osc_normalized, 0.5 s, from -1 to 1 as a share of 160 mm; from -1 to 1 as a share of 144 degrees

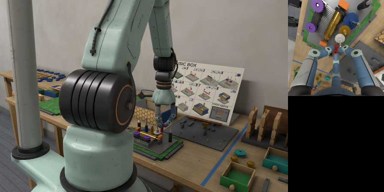R 414 118 85, -3 -2 -100, 100 5 -4, 8, tips 0 -13 148, 10 6 147, -9 6 147. Base. Camera -289 -337 466, 75 59 -30, 62 -78 1

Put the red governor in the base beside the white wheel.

[0.000, 0.000, -0.183, 0.000, 0.000, 0.000, 1.00, 0.000, 0.000, 0.000, 0.000, 0.000, 0.000, 0.000, 0.000, 0.000, 0.000, 0.000, 0.000]
